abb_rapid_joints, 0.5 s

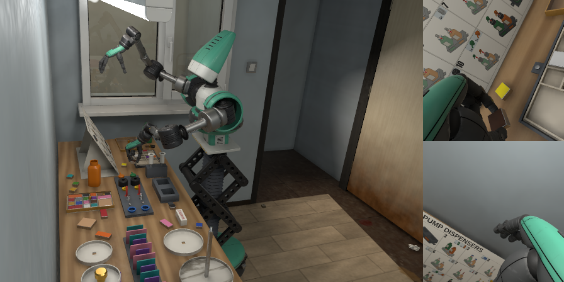R joints 108 43 -56 93 74 -108 42, 501 -202 523, 0 0 -100, 100 -1 0, 96, tips 15 -12 123, 21 106 124, 4 106 125, -13 107 122, -28 104 102. L joints 79 18 -102 105 37 -65 70, 406 -90 58, -2 6 -100, -85 52 5, 12, tips 15 -27 124, 16 -66 125, 7 -44 64, -10 -41 57, -22 -41 52. Torso joints 298. Base. Camera 701 1792 933, -34 -87 -36, -94 33 9
T_ROB_R: MoveAbsJ [108.5,43.5,-56.3,92.6,73.6,-107.9,42.0], vmax, fine, tool0;
T_ROB_R: g_MoveTo 96.0;
T_ROB_R: Set_thumb [14.9,-12.1,123.1];
T_ROB_R: Set_index [21.1,105.7,124.2];
T_ROB_R: Set_middle [4.0,106.3,125.3];
T_ROB_R: Set_ring [-12.5,106.7,121.6];
T_ROB_R: Set_little [-28.2,104.4,102.2];
T_ROB_L: MoveAbsJ [78.5,18.2,-102.3,105.3,37.0,-64.7,69.7], vmax, fine, tool0;
T_ROB_L: g_MoveTo 12.4;
T_ROB_L: Set_thumb [15.2,-27.4,124.0];
T_ROB_L: Set_index [15.6,-65.6,125.1];
T_ROB_L: Set_middle [6.9,-43.9,64.1];
T_ROB_L: Set_ring [-9.8,-41.1,56.9];
T_ROB_L: Set_little [-21.6,-41.3,51.9];
Set_torso [298.0];
Set_base [0.0,0.0,0.0];

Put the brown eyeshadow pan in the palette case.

T_ROB_R: MoveAbsJ [108.4,43.6,-56.3,92.6,73.6,-107.9,42.0], vmax, fine, tool0;
T_ROB_R: Set_thumb [14.9,-12.0,123.1];
T_ROB_L: MoveAbsJ [83.5,7.9,-105.3,97.8,55.9,-50.6,32.7], vmax, fine, tool0;
T_ROB_L: g_MoveTo 0.0;
T_ROB_L: Set_thumb [16.1,-37.0,121.6];
T_ROB_L: Set_index [16.8,-56.0,122.6];
T_ROB_L: Set_middle [6.9,-44.9,62.5];
T_ROB_L: Set_ring [-10.7,-42.8,55.5];
T_ROB_L: Set_little [-21.4,-41.7,51.5];
